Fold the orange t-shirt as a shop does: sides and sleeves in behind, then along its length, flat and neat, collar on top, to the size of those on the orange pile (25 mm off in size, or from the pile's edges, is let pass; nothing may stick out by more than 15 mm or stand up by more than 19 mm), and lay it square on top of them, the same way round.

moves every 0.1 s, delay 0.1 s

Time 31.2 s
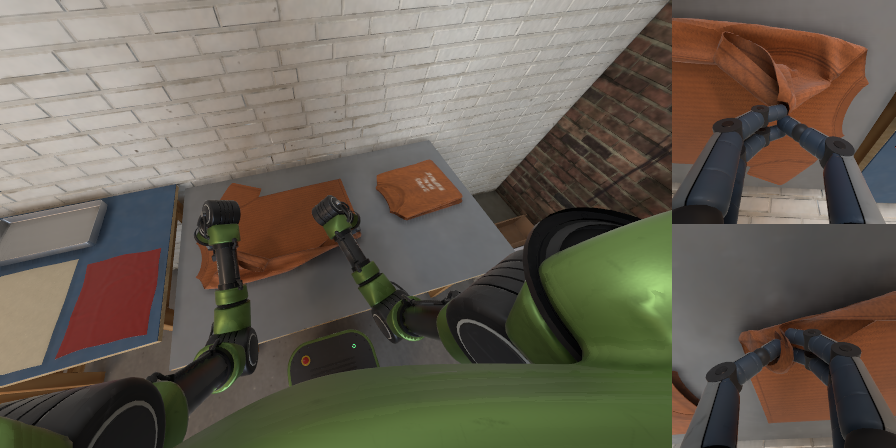C558 R513694361498600508404501474001t500492642i512509644m488510644e542654279 L408678340497599512403500474000t500501641i512495644m488497643e442653258 E485558

R499501506 L496506516498500499500
R499502507498500500500 L495507518497500499500
R499502507498500500500 L495508519
R499502507 L495508519498500499500
R499502507498500500500 L495509519498500499500
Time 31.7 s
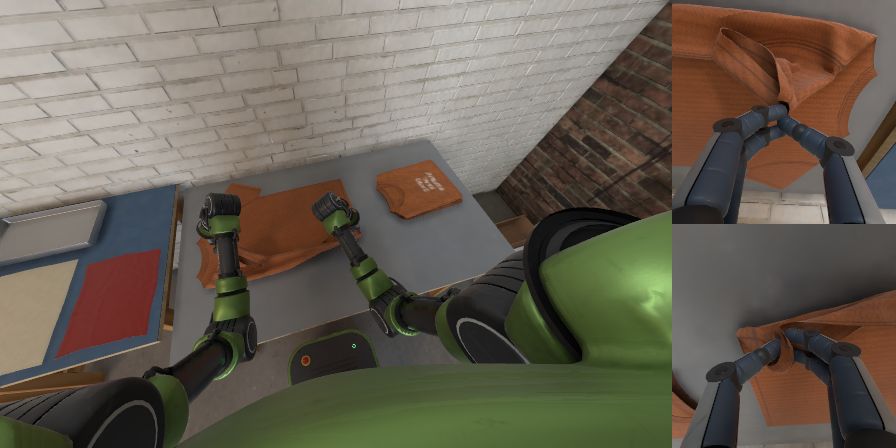C558 R512695363498600506404500474001t500492642i512509644m488510644e541654282 L407681346498600508403500474000t500502641i512495644m488497643e440651264 E485558

R499503506 L495510519497500499500
R499503507498501500500 L495510519
R499504506498501499500 L496511518497500500500
R499504506 L496512517
R499504506498500499500 L496513517498500500500
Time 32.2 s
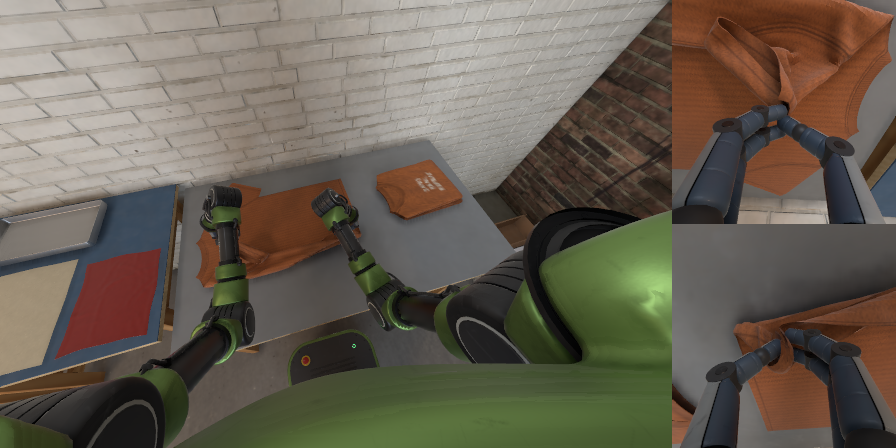C558 R512697366499600503403500474001t500492642i512509644m488510644e539652285 L405685354499600504403500474000t500502641i512495644m488497643e439648272 E485558

R499504506 L496514516
R499504505 L496514516498500499500
R499505505499500500500 L496515515
R499505505499500500500 L496516515498500499500
R499506506498500500500 L497517514
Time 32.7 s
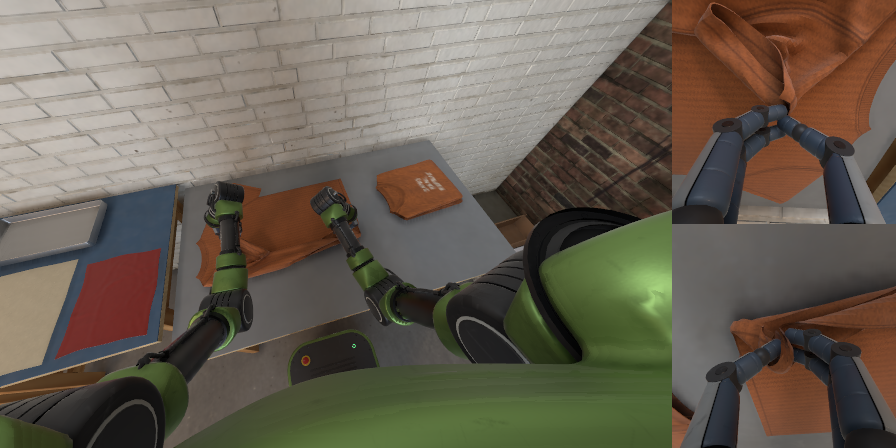C558 R511699369500600501403500474001t500492642i512509644m488510644e538651288 L403691361500600501403500474000t500502641i512495644m488497643e437644279 E485558

R499506506 L497517514499500500500
R499506505498500499500 L497517512
R499506504497500499500 L497517512
R499506504497500499500 L498517509
R500506504497500499500 L498516508
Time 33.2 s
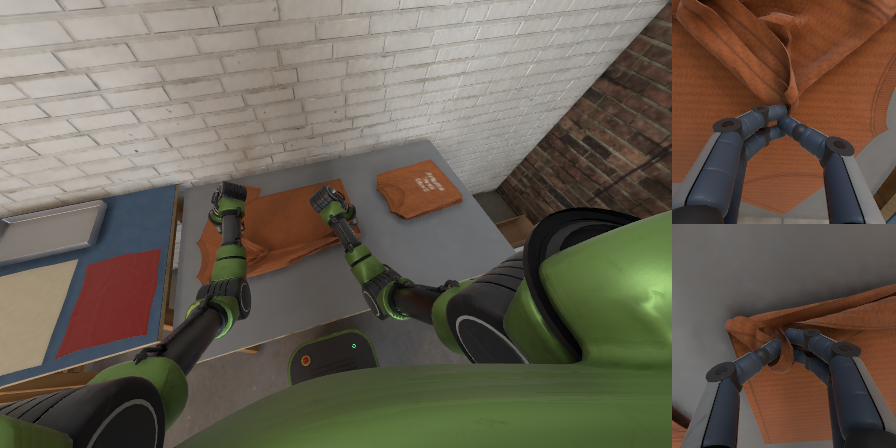C558 R511701371500600498403500474001t500492642i512509644m488510644e536650291 L402698366500600500403500474000t500502641i512495644m488497643e436641285 E485558

R500506503 L499513506
R500504502498500500500 L499509504
R500502501 L499505502
hold
hold
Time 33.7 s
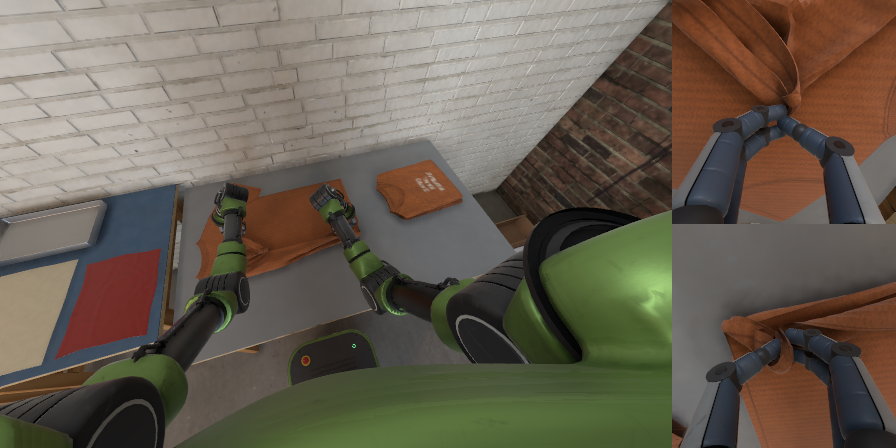C558 R511703372501600495403499474001t500492642i512509644m488510644e535649294 L401703368500600500403500474000t500502641i512495644m488497643e435638288 E485558

hold
hold
hold
hold
hold
L501499499
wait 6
R501497498
R501495496499500499500
R502492494 L501499500
R502490492 L501500500
